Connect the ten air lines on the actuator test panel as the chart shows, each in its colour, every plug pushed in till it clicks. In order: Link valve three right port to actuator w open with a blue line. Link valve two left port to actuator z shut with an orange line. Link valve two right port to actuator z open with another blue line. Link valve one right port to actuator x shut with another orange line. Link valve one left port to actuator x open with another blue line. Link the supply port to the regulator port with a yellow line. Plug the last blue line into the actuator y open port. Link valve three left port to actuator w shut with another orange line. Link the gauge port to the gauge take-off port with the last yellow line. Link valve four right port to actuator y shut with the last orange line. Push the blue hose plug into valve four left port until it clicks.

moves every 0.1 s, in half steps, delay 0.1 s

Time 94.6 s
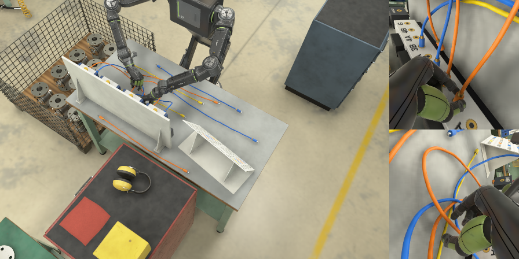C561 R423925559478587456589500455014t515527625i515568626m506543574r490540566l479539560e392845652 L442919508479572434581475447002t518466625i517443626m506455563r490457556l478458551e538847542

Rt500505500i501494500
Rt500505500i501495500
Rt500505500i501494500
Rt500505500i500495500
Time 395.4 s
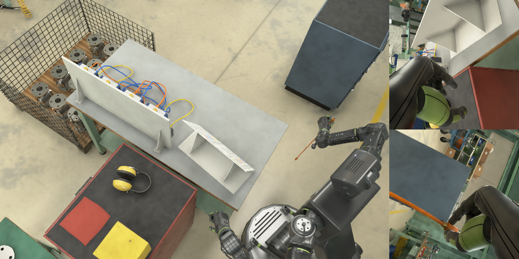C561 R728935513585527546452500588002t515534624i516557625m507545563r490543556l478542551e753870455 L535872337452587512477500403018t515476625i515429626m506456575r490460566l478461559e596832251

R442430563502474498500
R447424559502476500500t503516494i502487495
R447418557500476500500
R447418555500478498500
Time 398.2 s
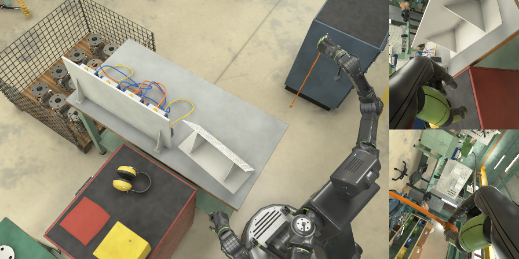C561 R672794541524523594403500524001t516535624i517558625m507545563r490543556l478542551e732835472 L535872337452587512477500403018t515476625i515429626m506456575r490460566l478461559e596832251

R468416430500492500500
R468416428500494500500
R468416428500494500500
R466424428500492500500
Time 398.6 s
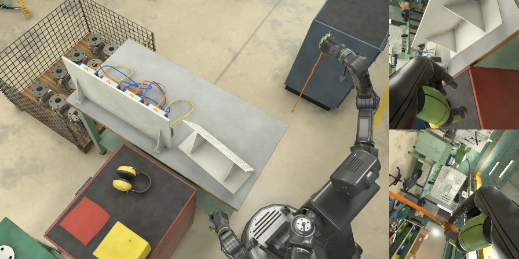C561 R665776526518522596402501519001t516535624i517558625m507545563r490543556l478542551e722825474 L535872337452587512477500403018t515476625i515429626m506456575r490460566l478461559e596832251

R460432424500492502500e457440488
R454450421500494502500
R447466417500494500500
R439480412500492500500
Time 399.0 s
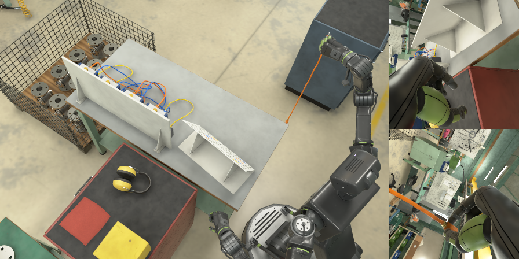C561 R655764509513523597401500513001t516535624i517558625m507545563r490543556l478542551e712813471 L535872337452587512477500403018t515476625i515429626m506456575r490460566l478461559e596832251

R435488410500492500500
R433492410500494500500 L500498500
R435492410500494500500
R435492410500494500500
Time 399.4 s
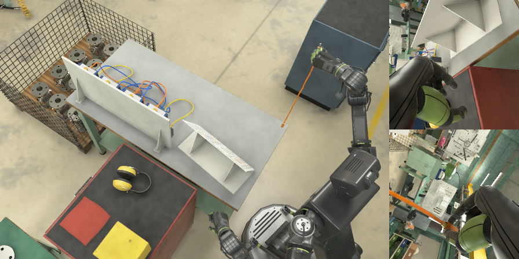C561 R641761490508522597400501508001t516535624i517558625m507545563r490543556l478542551e700806468 L535872337452587512477500403018t515476625i515429626m506456575r490460566l478461559e596832251

R437492412500494500500e446462469
R442492421498494500500e464456466
R452492431498494502500e482454465
R469494452500496502500e491466473
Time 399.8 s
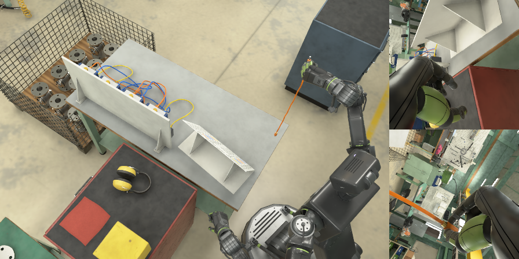C561 R627760471504523597400501504001t516535624i517558625m507545563r490543556l478542551e689798462 L535872337452587512477500403018t515476625i515429626m506456575r490460566l478461559e596832251

R483496473e495480484
R495498490500498500500e496490492
hold
R502500502
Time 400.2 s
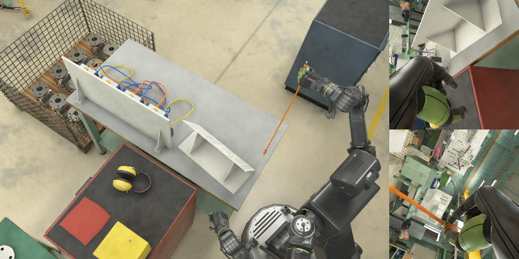C561 R623759465502523597400500502001t516535624i517558625m507545563r490543556l478542551e688792458 L535872337452587512477500403018t515476625i515429626m506456575r490460566l478461559e596831251

hold
hold
hold
R504498502
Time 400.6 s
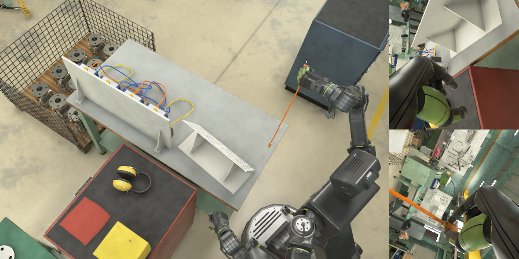C561 R623759465502523597400500502001t516535624i517558625m507545563r490543556l478542551e688793458 L535872337452587512477500403018t515476625i515429626m506456575r490460566l478461559e596831251

R506498502
hold
hold
hold
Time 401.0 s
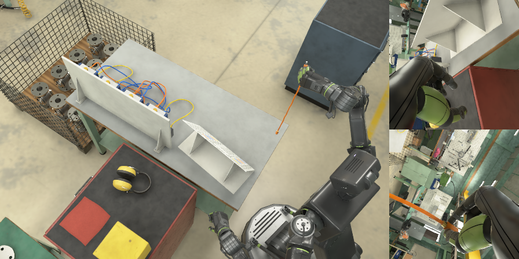C561 R623759466502523597400501502001t516535624i517558625m507545563r490543556l478542551e688793458 L535872337452587512477500403018t515476625i515429626m506456575r490460566l478461559e596831251

hold
hold
hold
hold
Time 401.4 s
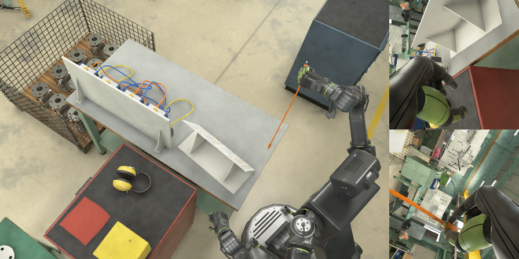C561 R623759465502523597400501502001t516535624i517558625m507545563r490543556l478542551e688793458 L535872337452587512477500403018t515476625i515429626m506456575r490460566l478461559e596831251

hold
B499498502
B498494506
B497489511
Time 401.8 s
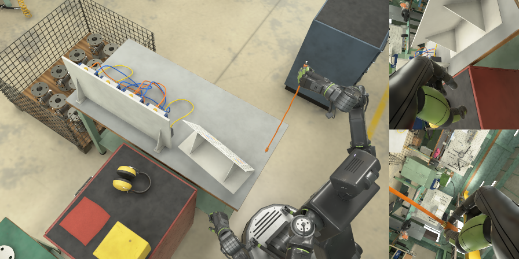C561 R623759465502523597400501501001t516535624i517558625m507545563r490543556l478542551e688793458 L535872336452587511477500403018t515476625i515429626m506456575r490460566l478461559e597831251

B496484515
B495479520
B494475525
B493471529
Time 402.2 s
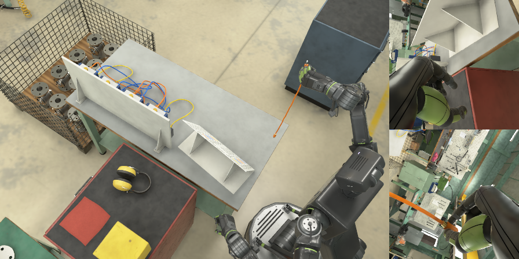C561 R625759467497523597400501496001t516535624i517558625m507545563r490543556l478542551e690793462 L543872333451587509482500402018t515476625i515429626m506456575r490460566l478461559e607831251

R502498500 B492466533
B491462538
B491458542
B490454545
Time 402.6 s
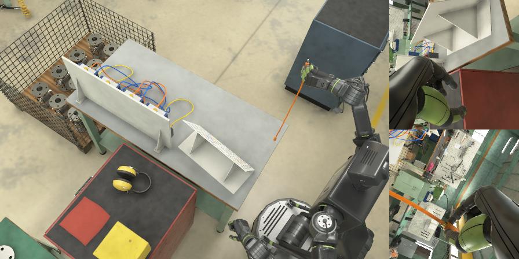C561 R626759468487523596401501486001t516535624i517558625m507545563r490543556l478542551e692793470 L559872327450587504492500400018t515476625i515429626m506456575r490460566l478461559e630831252

B489450549
B488447553
B488444556
B487440558
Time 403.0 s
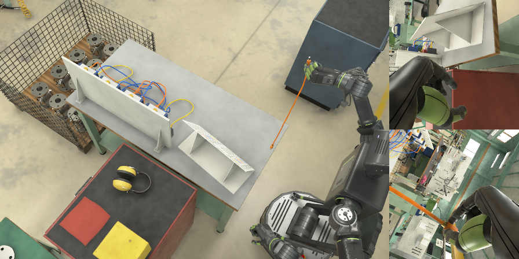C561 R629759472472523593404500471001t516535624i517558625m507545563r490543556l478542551e693793483 L584872322450587496507500400018t515476625i515429626m506456575r490460566l478461559e664831258

B487437561
B487435564
B486434566
B486431568
